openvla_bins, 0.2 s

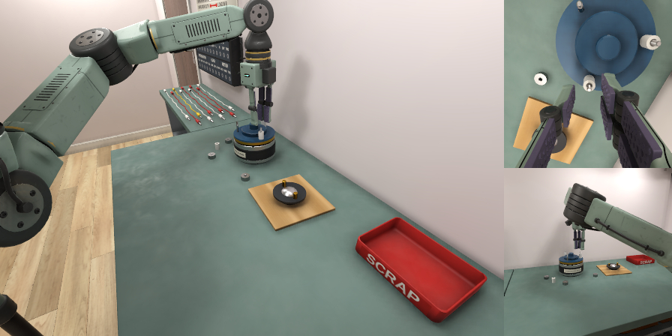R 21 -146 694, 4 84 54, 69 -41 60, 28. Base. Camera 403, -4 -84 -54

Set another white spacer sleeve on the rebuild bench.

131 141 135 129 128 128 60 128 128 128
